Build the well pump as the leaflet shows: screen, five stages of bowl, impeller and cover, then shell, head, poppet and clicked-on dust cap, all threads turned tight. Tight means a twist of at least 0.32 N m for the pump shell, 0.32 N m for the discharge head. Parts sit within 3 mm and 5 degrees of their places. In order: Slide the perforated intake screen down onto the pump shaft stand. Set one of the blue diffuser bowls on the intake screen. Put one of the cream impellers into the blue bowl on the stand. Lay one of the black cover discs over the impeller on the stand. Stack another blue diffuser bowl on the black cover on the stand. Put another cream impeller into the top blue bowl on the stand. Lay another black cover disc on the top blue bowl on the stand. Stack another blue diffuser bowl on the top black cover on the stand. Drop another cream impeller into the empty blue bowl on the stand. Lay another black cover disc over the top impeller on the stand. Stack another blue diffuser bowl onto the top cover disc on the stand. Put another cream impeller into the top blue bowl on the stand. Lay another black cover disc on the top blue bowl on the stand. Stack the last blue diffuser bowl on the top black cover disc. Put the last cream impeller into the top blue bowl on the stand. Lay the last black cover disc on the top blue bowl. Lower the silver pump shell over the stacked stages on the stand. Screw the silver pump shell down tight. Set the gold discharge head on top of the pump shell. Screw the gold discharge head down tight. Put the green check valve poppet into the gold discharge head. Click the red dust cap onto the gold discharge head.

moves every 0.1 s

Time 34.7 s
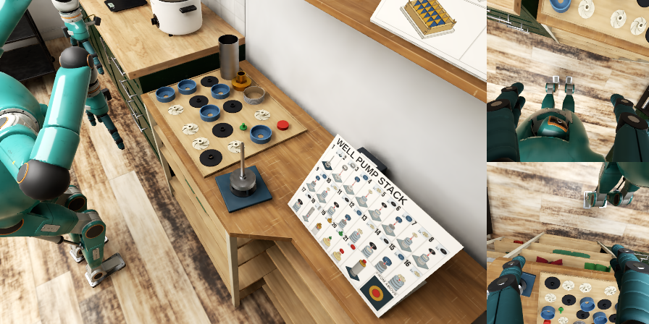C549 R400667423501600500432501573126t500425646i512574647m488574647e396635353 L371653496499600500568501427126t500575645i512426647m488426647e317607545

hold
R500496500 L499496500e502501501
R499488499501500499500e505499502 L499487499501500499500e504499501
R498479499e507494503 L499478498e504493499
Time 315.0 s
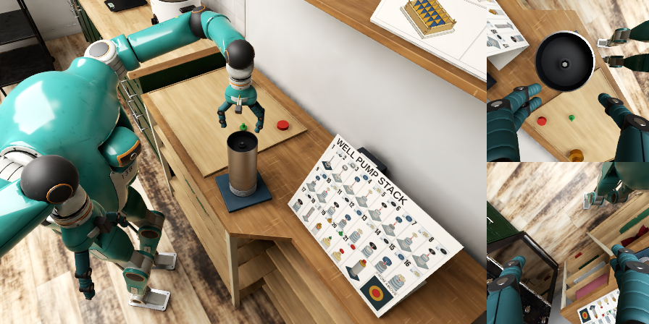C549 R432651318501600499511501599126t500425646i512574647m488574647e376619276 L501669431501600500400501507084t500555646i512454647m488453647e471621499

L499508534500458501500t500492500i500505500m500505500
L499507534500459500500t500492500i500504500m500505500
L499507535500459500500t500491500e483497528
L499507535500459501500t500501500i500503500e483496525
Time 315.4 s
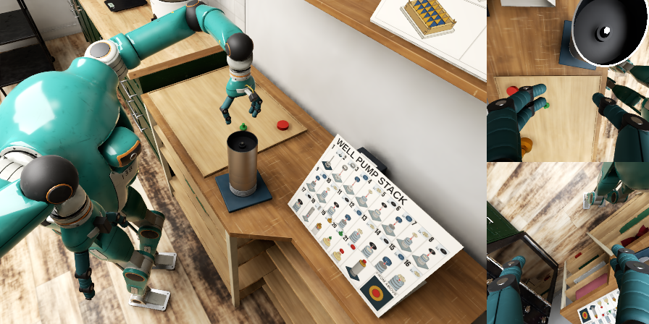C549 R432651318501600499511500599126t500425646i512574647m488574647e376619276 L500672446501600500415500448068t500545646i512460647m488460647e465621511

L499507534500458501500t500494499i500508499m500508499
L499508534500458501500t500496500i500501500m500501500
L500507535500459500500t500492499i500505499m500505499
L500507535500459500500t500498500i500496500m500497500
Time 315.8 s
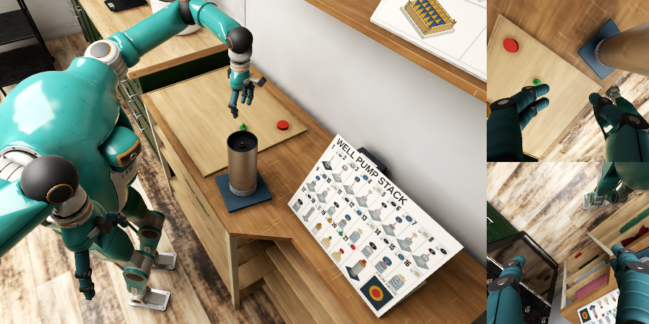C549 R432651318501600499511501599126t500425646i512574647m488574647e376619276 L500675461500600500461500408059t500540646i512464646m488464646e458621522

L499507534500459500500
L499507534500458500500
L499507535500458500500e480496517
L499507535500459500500
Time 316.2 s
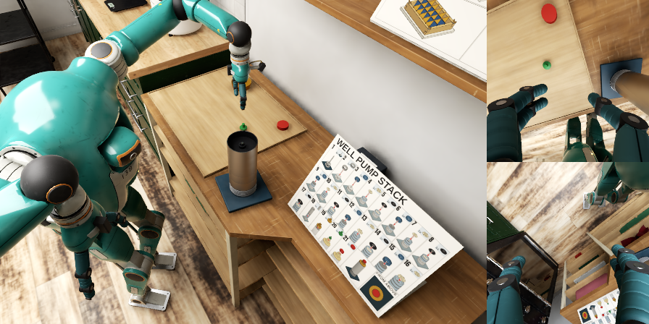C549 R432651318501600499511501599126t500425646i512574647m488574647e376619276 L500678476500600500522500402061t500540646i512461646m488461646e449620530

L499506534500459500500
L499508535500458500500
L500507535500458500500
L499507534500459500500
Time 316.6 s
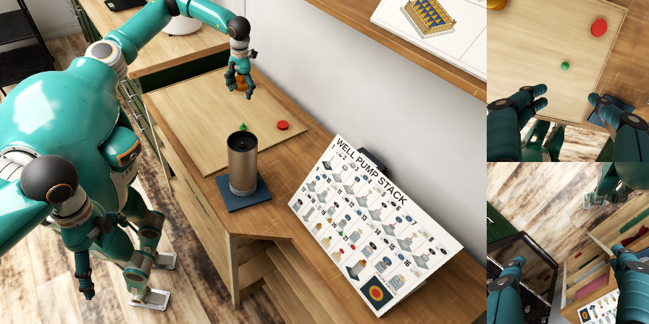C549 R432651318501600499511501599126t500425646i512574647m488574647e376619276 L500681491500600500574500433062t500540646i512461646m488461646e441620536

L499507534499459500500
L499507534499459500500
L499507535500458500500
L499507534500459501500
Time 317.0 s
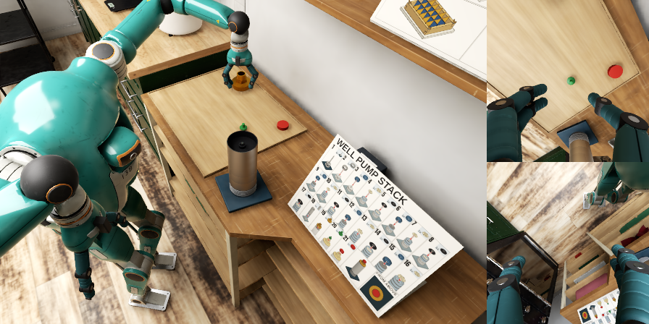C549 R432651318501600499511501599126t500425646i512574647m488574647e376619276 L500684505500600500599500488062t500540646i512461646m488461646e434620541

L499507535500459501500
L499507534500459500500e490497505
L499507534500459500500e488497504
L500507534500459500500e491498503
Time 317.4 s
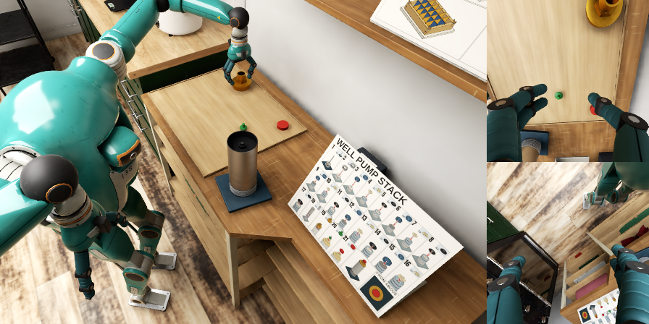C549 R432651318501600499511501599126t500425646i512574647m488574647e376618276 L500687520500600500588500547062t500540646i512461646m488461646e429619543

L499508535500458500500
L499506534500459500500
L499508535500459500500
L499507535500459500500
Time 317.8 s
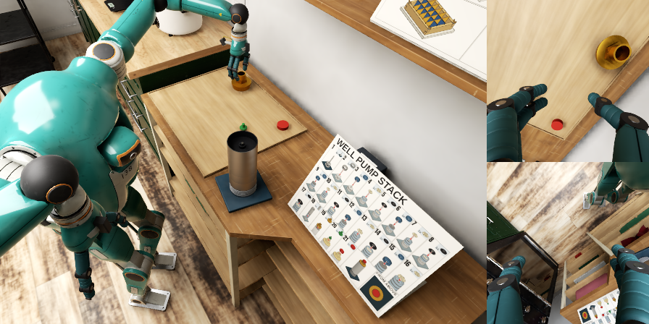C549 R432651318501600499511501599126t500425646i512574647m488574647e376618276 L499690535500600500545500589062t500540646i512461646m488461646e426620544

L499507534500458500500
L499507534500459500500
L499507534500459500500
L499507534500459500500
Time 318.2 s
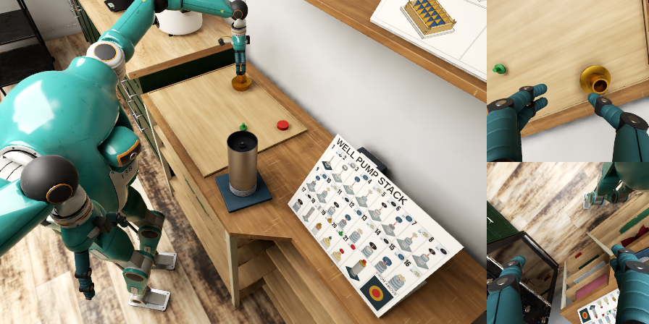C549 R432651318501600499511501599126t500425646i512574647m488574647e376618276 L499693550500600500484500599062t500540646i512461646m488461646e426621545

L500507534500459500500
L499510534500459500500
L499516533500460500500
L499521526500469500500
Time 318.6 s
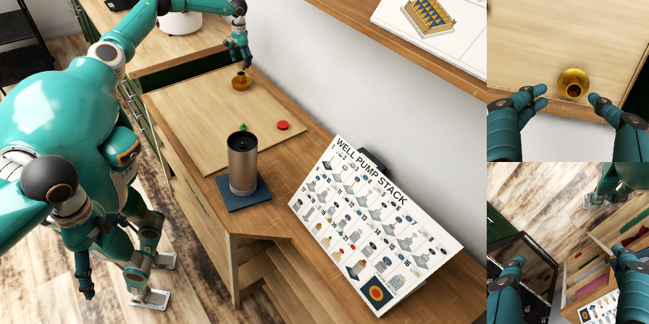C549 R432651318501600499511501599126t500425646i512574647m488574647e376618276 L499698564500600500431500572062t500540646i512461646m488461646e429624544

L500524514500484500500
L500520504501494500500e505503498
L500510501
L501502500
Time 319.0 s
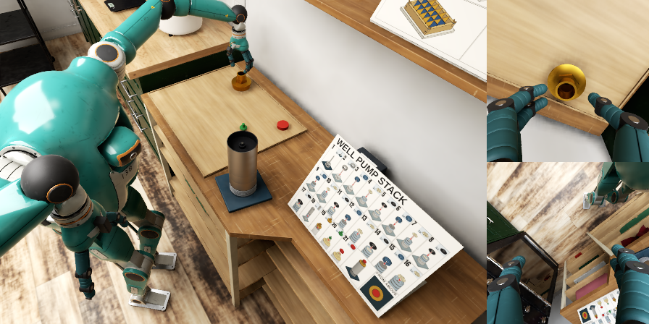C549 R432651318501600499511501599126t500425646i512574647m488574647e376618276 L499705568500600500420500560062t500540646i512461646m488461646e431627544

hold
hold
hold
L501505501
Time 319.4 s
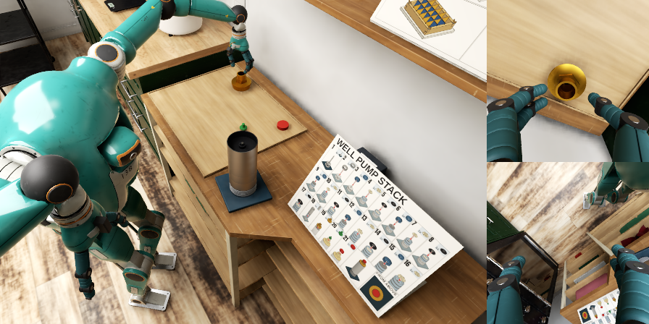C549 R432651318501600499511501599126t500425646i512574647m488574647e376618276 L499706568500600500420500561062t500540646i512461646m488461646e432627544

L502510502
L502517503
L502520503
L501520502
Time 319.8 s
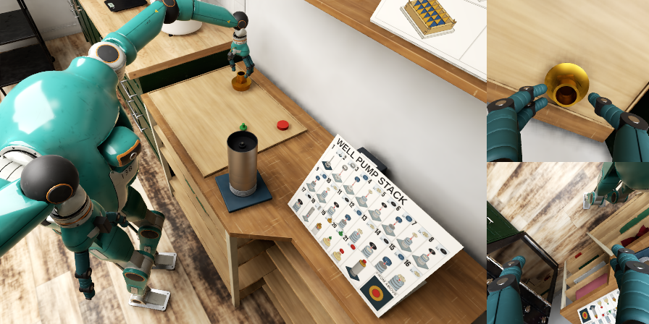C549 R432651318501600499511501599126t500425646i512574647m488574647e376618276 L500713569500600500420500561062t500540646i512461646m488461646e434630543

L501516501
L500509500
L500503500
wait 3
L500500500t500492500i500508500m500508500
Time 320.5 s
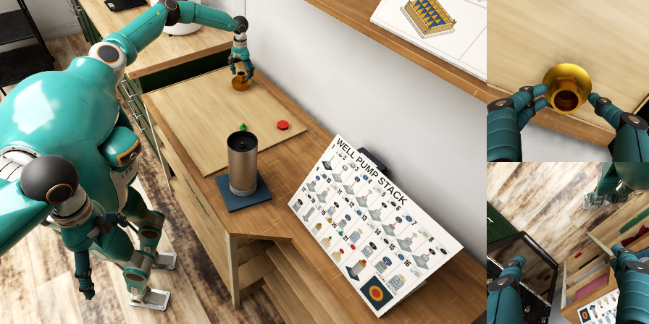C549 R432651318501600499511501599126t500425646i512574647m488574647e376618276 L500716569500600500420500561062t500540646i512461646m488461646e435632543

Lt500488500i500512500m500512500
Lt500488500i500512500m500512500
Lt500488500i500512500m500512500
Lt500489500i500511500m500511500
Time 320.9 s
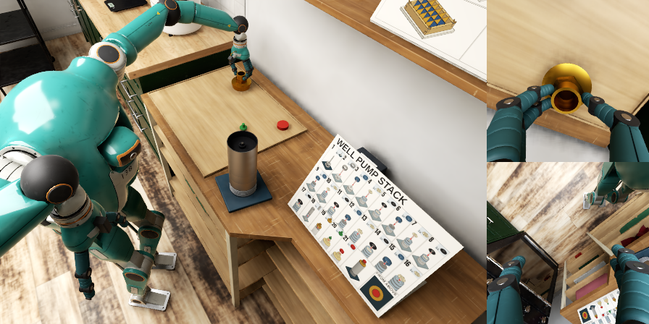C549 R432651318501600499511501599126t500425646i512574647m488574647e376618276 L500716569500600500420500561038t500527646i512472646m488473647e435632543

Lt500498499i500501500m500501500
Lt500490496i500506498m500506498
Lt500482492i500513495m500513495
Lt500479491i500516494m500516494
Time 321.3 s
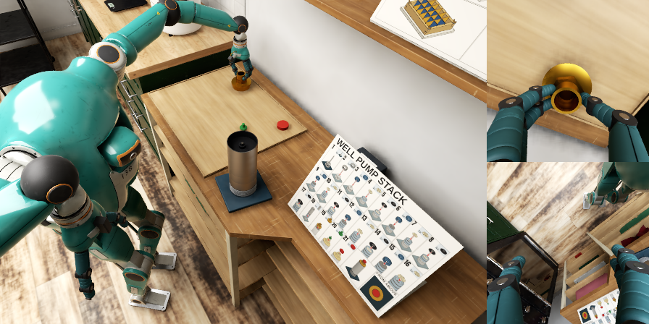C549 R432651318501600499511501599126t500425646i512574647m488574647e376618276 L500717569500600500420500561034t500525645i512474646m488475647e435632543

Lt500478491i500518494m500518494
L500497500t500478492i500517495
L500493500
L500484500
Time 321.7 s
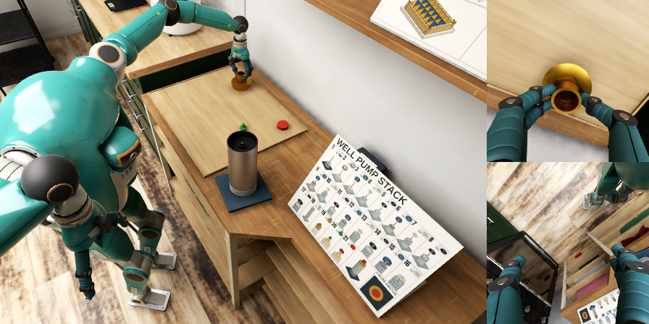C549 R432651318501600499511501599126t500425646i512574647m488574647e376618276 L500716569499600500421499561033t500524645i512474646m488475646e435632543

L501472500
L501464491500502499500
L500458478500505500500
L500460464499508500500
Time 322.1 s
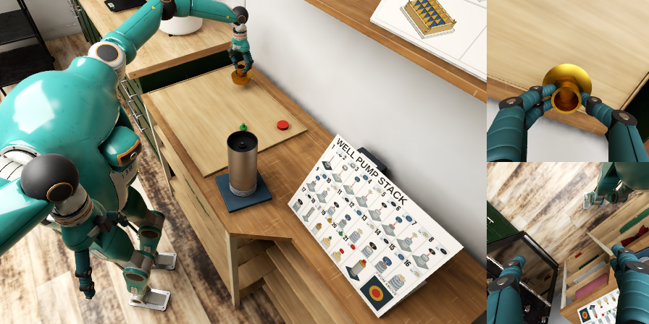C549 R432651318501600499511501599126t500425646i512574647m488574647e376618276 L500704566500600500423500563033t500524645i512474646m488475646e431626544

L501468454499510500500
L501476448500511500500
L501477447500512500500
L501476447500512500500
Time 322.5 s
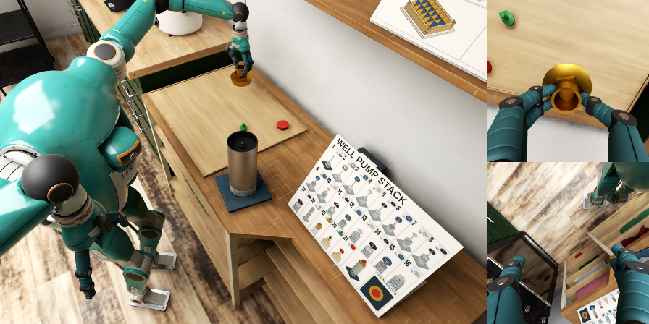C549 R432651318501600499511501599126t500425646i512574647m488574647e376618276 L500693545500600500434500575033t500524645i512474646m488475646e427621545

L501476447499511500500
L501476447499511500500
L501476447500512500500
L501476447500512500500e515494493
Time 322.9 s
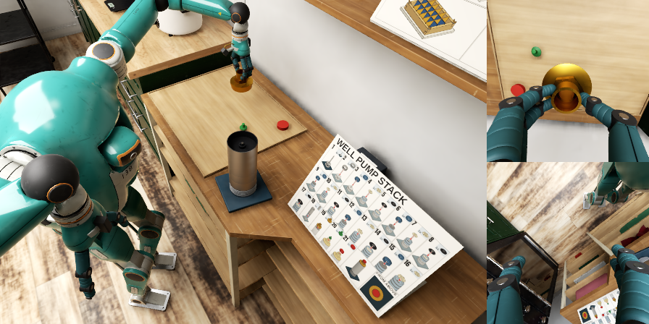C549 R432651318501600499511501599126t500425646i512574647m488574647e376618276 L500685525500600500446500584033t500524645i512474646m488475646e429619543

L501477447499512500500e518494491
L501476448499512500500e519494489
L501477448500512501500e522495487
L501475447500511500500e523495485
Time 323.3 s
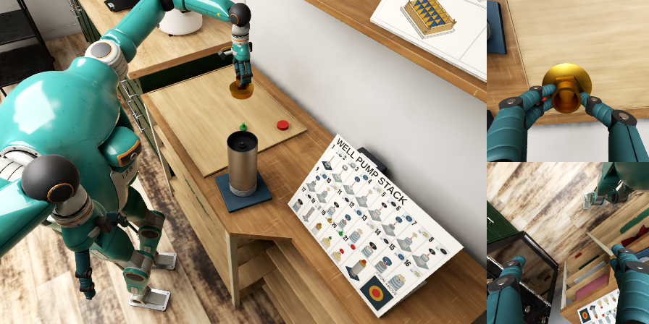C549 R432651318500600499511501599126t500425646i512574647m488574647e376619276 L501677503500600500462500592033t500524645i512474646m488475646e437617538

L500477447500511500500e525494482
L500476448499512500500e525493480
L501477448499512500500e526492477
L501477447500511500500e528492473
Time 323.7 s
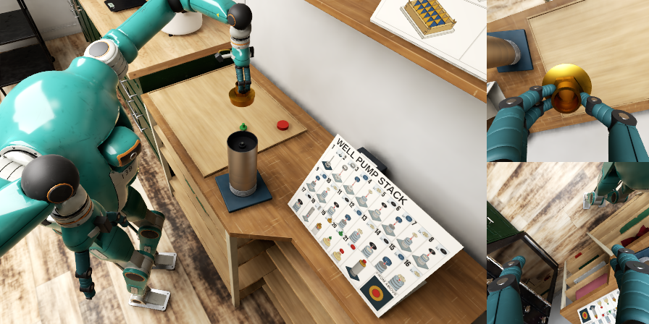C549 R432651318500600499511501599126t500425646i512574647m488574647e376618276 L501667478500600500480500598033t500524645i512474646m488475646e448614530

L501476447500511500500e527490470
L500477447500512501500e526491468
L501477448499511500500e524490466
L501479447499510500500e523491463
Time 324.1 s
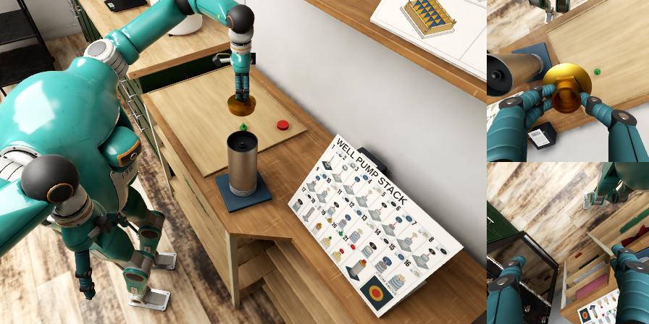C549 R432651318501600499511501599126t500425646i512574647m488574647e376619276 L501658455500600500497500600033t500524645i512474646m488475646e459610516

L501484446500508500500e522492460
L500488447500506499500e519492459
L500494450500504500500e516495461
L500496459e512497467
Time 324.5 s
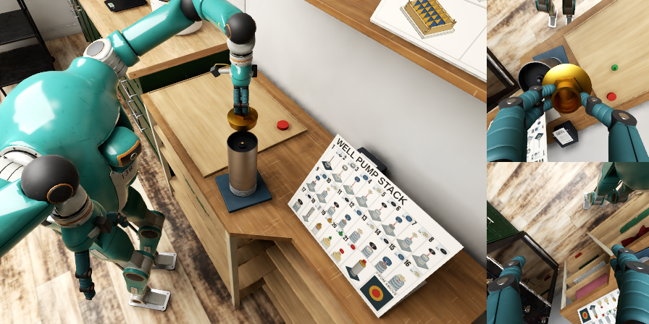C549 R432651318501600499511501599126t500425646i512574647m488574647e376619276 L501654436500600500506500600033t500524645i512474646m488475646e467608498

L500498471e508499476
L501498484e503499487
L500497494e501498494
Le499498500
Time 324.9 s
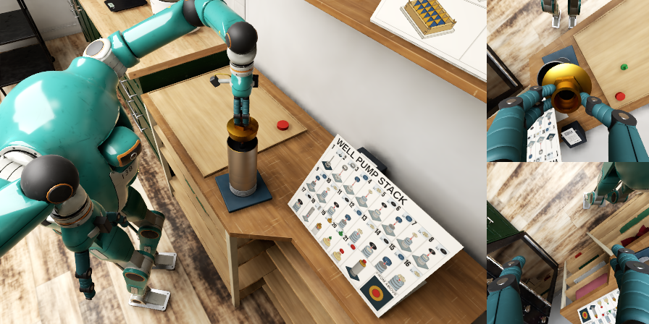C549 R432651318501600499511501599126t500425646i512574647m488574647e376618276 L501655424500600500507500600033t500524645i512474646m488475646e469607490

L500497500
hold
hold
L499497500
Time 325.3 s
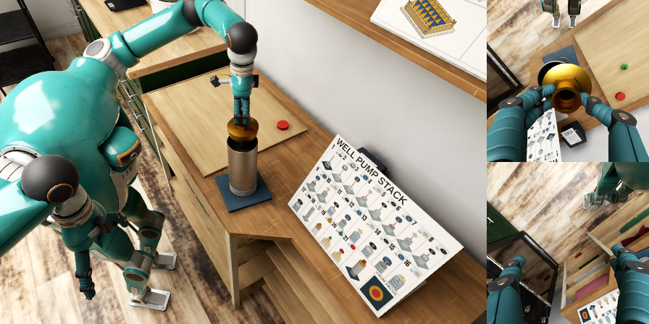C549 R432651318501600499511501599126t500425646i512574647m488574647e376619276 L502655424500600500507500600033t500524645i512474646m488475646e469607490

hold
hold
L499497495499496500500
L498498489499493501500
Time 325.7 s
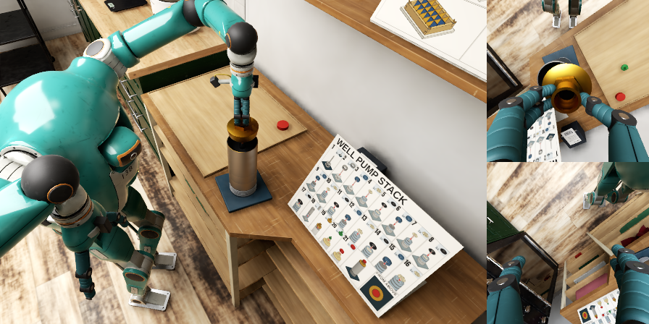C549 R432651318501600499511501599126t500425646i512574647m488574647e376619276 L501655424500600500504500600033t500524645i512474646m488475646e470608490

L498501486499491501500
L498503486499491501500
L499504492
L499505497
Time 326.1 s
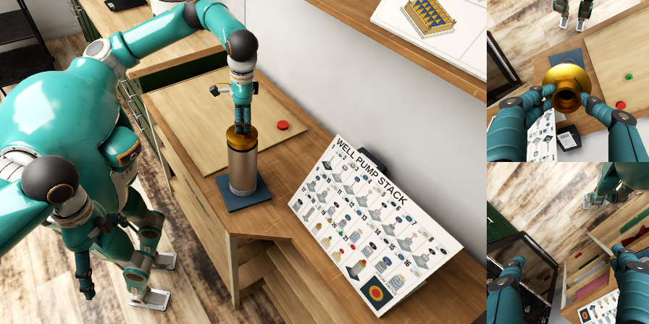C549 R432651318501600499511501599126t500425646i512574647m488574647e376619276 L501657418498600499493501600033t500524645i512474646m488475646e471608486

L499505501
L500505500
L500505500
L499505500
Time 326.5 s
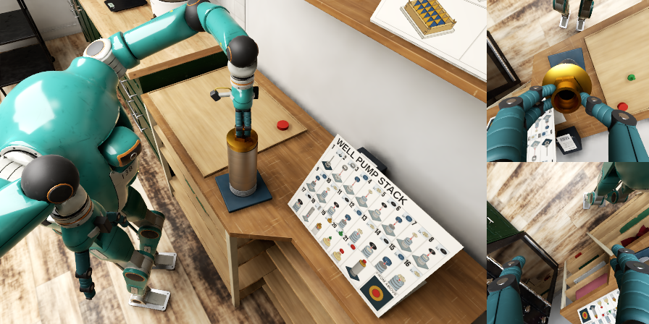C549 R432651318501600499511501599126t500425646i512574647m488574647e376619276 L501661418498600499494501600033t500524645i512474646m488475646e471610487

L499501500
Lt500479492i500518494
hold
L499499500
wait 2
L499499501500522500500
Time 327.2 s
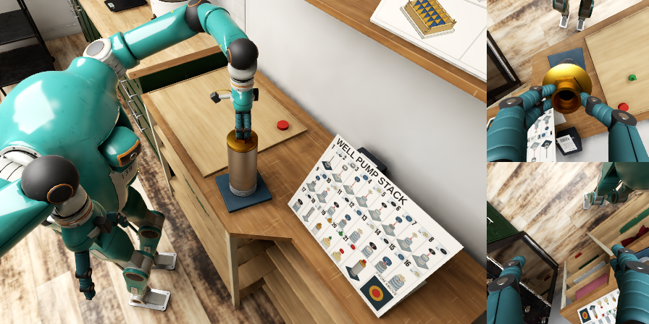C549 R432651318501600499511501599126t500425646i512574647m488574647e376618276 L501662418498600499494501600033t500524645i512474646m488475646e471610487

L499499501500545500500
L500499500500555500500
L499499500500557500500
L499499501500557499500
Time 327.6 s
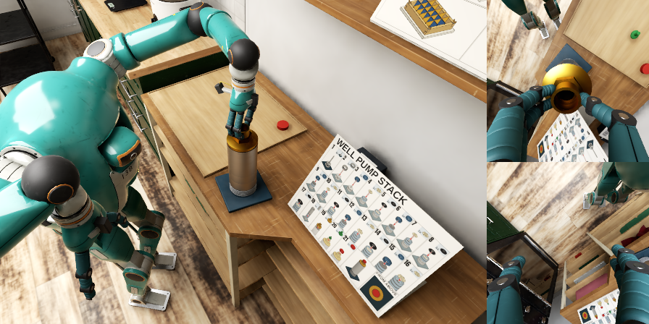C549 R432651318500600499511501599126t500425646i512574647m488574647e376618276 L501662418497600500552502585033t500524645i512474646m488475646e473613486

L499499501501557499500
L499499501501556499500
L499499501501556500500
L499499501501556500500
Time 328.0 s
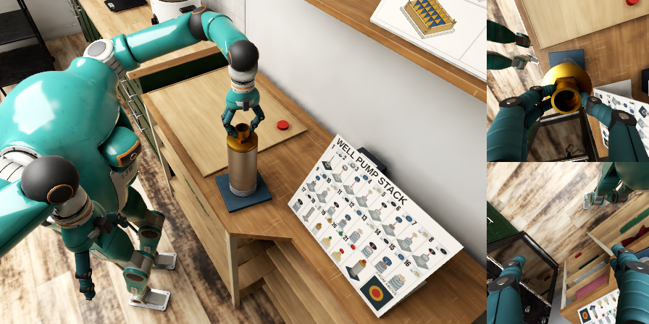C549 R432651318501600499511501599126t500425646i512574647m488574647e376618276 L501662418499600501598501519032t500524645i512475646m488475646e474616485

L499499501501556500500
L499499501500557500500
L499499501500556500500e501503501
L499499501501556499500
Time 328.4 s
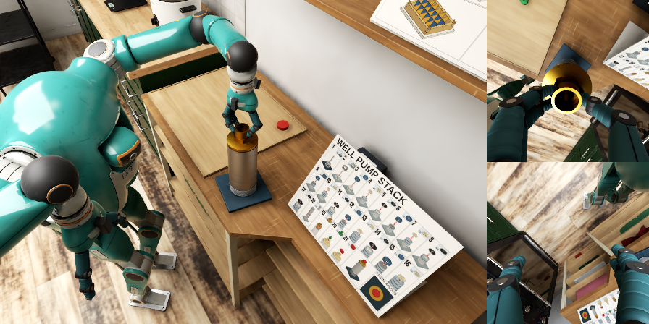C549 R432651318501600499511501599126t500425646i512574647m488574647e376619276 L501662417500600502574501433032t500524645i512475646m488475646e474618484

L499499501501556499500
L499499502500556499500
L499499502500556500500
L499499502501556499500e498497503
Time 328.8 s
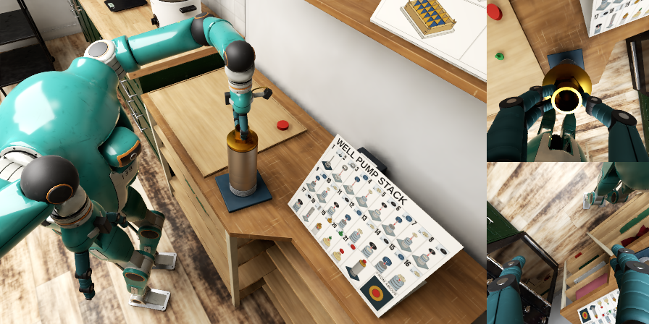C549 R432651318501600499511501599126t500425646i512574647m488574647e376619276 L501662417502600501502501400032t500525645i512475646m488476646e475621485

L499499501501556499500e497493504
L499499502500556499500
L499499502500557500500
L500499502501556500500
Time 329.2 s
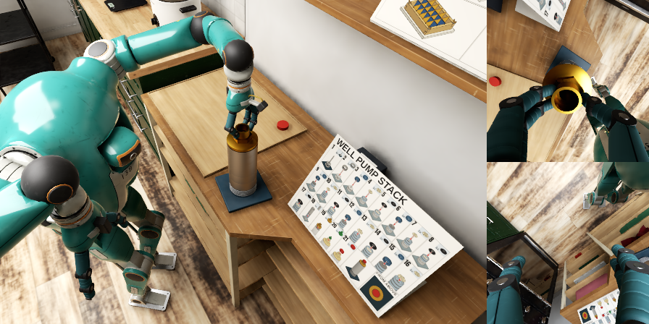C549 R432651318500600499511501599126t500425646i512574647m488574647e376619276 L501662417502600499428501431032t500525645i512475646m488475646e474620486

L499499501501556499500
L499499501500556499500e500503502
L500499502500556499500
L500499501500556499500e499495502
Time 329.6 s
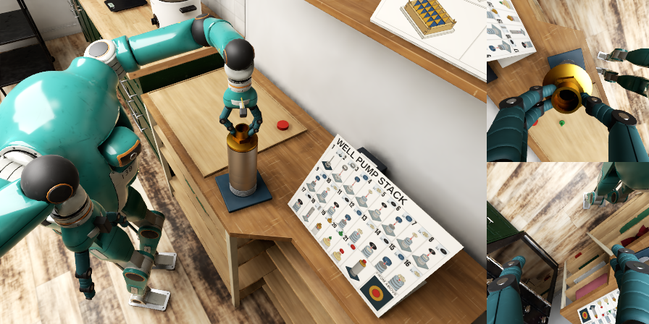C549 R432651318501600499511501599126t500425646i512574647m488574647e376619276 L501662418501600498400501505032t500524645i512475646m488475646e475622487

L500499501501556499500e498493502
L500499501500556500500
L500499501500553500500
L499499501500540499500
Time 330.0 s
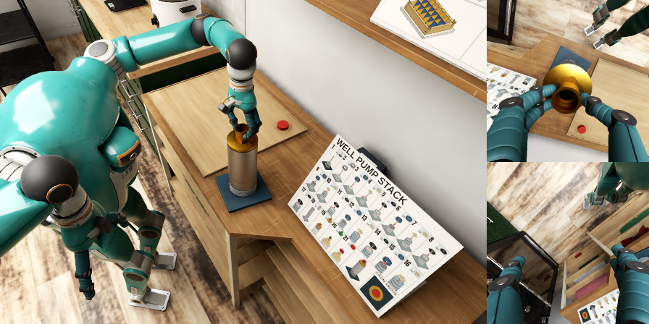C549 R432651318501600499511501599126t500425646i512574647m488574647e376619276 L501662418499600498435501576032t500524645i512475646m488475646e475622487

L499499501500524499500
L499499501500512500500
hold
hold
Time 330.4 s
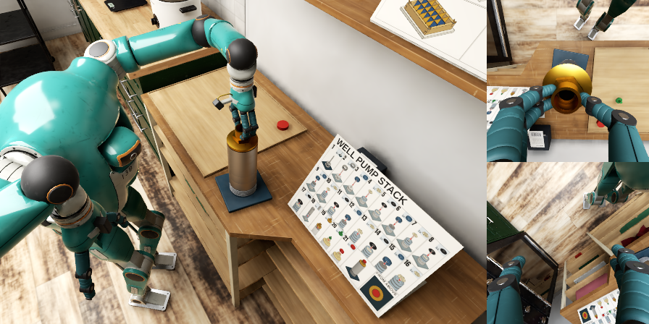C549 R432651318501600499511501599126t500425646i512574647m488574647e376619276 L501662418499600498454501589032t500524645i512475646m488475646e475622487

L499502500t500484494i500514496m500513496
Lt500494499i500505499m500505499
Lt500501500i500499500m500499500
Lt500502500i500498500m500498500
Lt500503500i500497500m500497500
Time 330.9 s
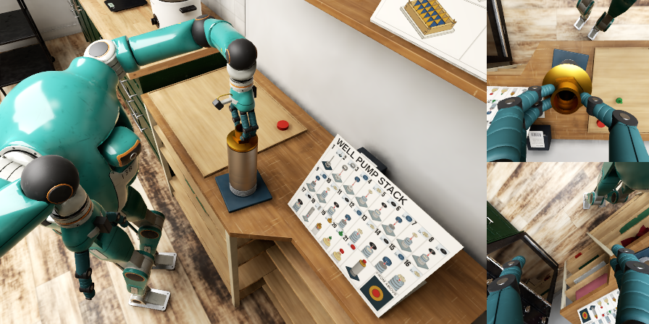C549 R432651318501600499511501599126t500425646i512574647m488574647e376619276 L501663418499600498454501589037t500526645i512472646m488472646e475623487

Lt500504500i500496500m500496500
Lt500508500i500494500m500494500
Li500496500m500494500
Lt500504500m500497500
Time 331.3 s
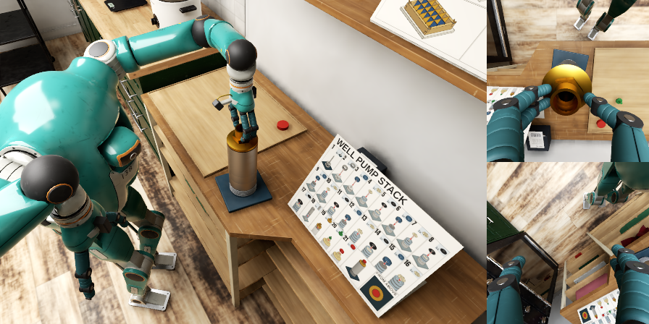C549 R432651318501600499511501599126t500425646i512574647m488574647e376619276 L500663418499600498454501589049t500533645i512467646m488467646e475623487

hold
L500499500500496500500
L500499500501477500500
L500499500501456500500
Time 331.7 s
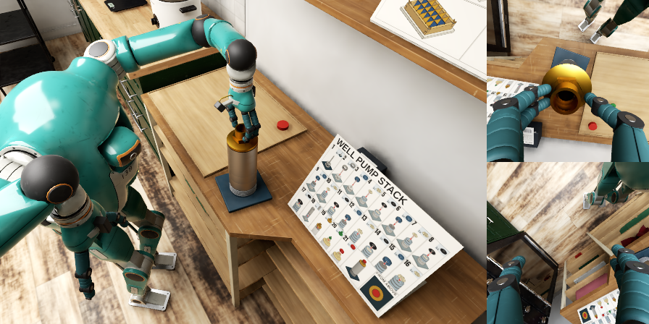C549 R432651318501600499511501599126t500425646i512574647m488574647e376619276 L501663418499600498435501576050t500534645i512467646m488467646e475622487

L500500499501446500500
L500500500501444500500e498490499
L500499499501444500500
L500499499500444500500
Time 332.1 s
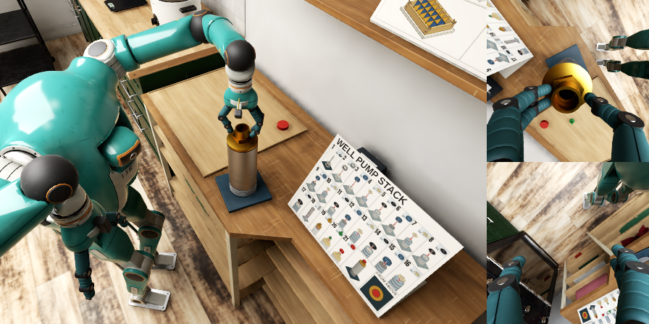C549 R432651318501600499511501599126t500425646i512574647m488574647e376618276 L501662418500600500400500504050t500534645i512467646m488467646e474619486

L500500499500443501500
L500500500499443501500
L500500500499444500500
L500500500500444500500
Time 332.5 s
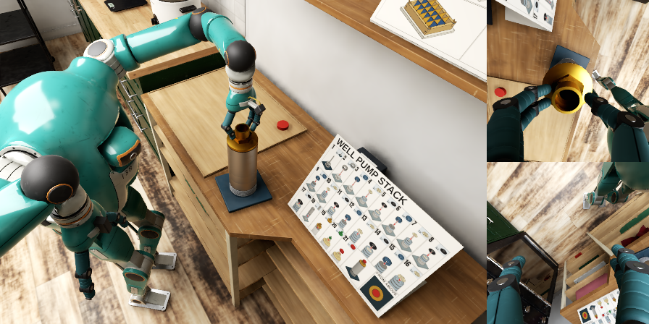C549 R432651318501600499511501599126t500425646i512574647m488574647e376618276 L501663418500600500430500429050t500534645i512467646m488467646e474617486

L501499499500444500500
L501499499500444500500e497490499
L501500500500444501500
L501499500500443500500
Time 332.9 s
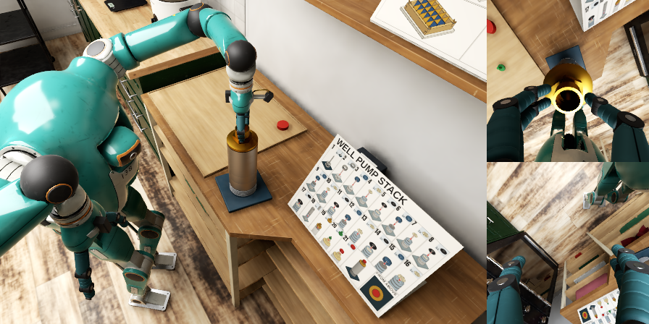C549 R432651318501600499511501599126t500425646i512574647m488574647e376618276 L501662418500600500505500400050t500534645i512467646m488467646e473614486

L501500500499444500500
L500499500499444500500
L500499501500444500500
L500500501500444500500e497490499
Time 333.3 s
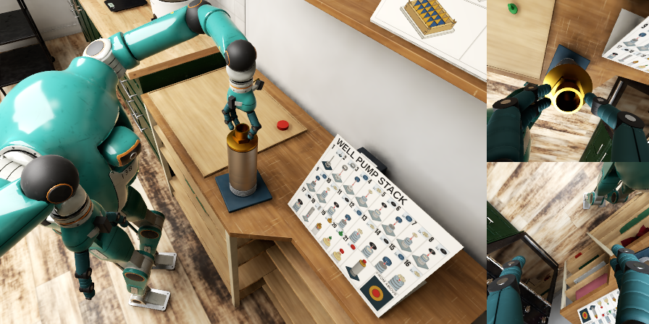C549 R432651318501600499511501599126t500425646i512574647m488574647e376618276 L501662418500600500577500436050t500534645i512467646m488467646e472611486

L501500500499443501500
L501499501499443501500
L500500501500444500500
L500500501500444500500
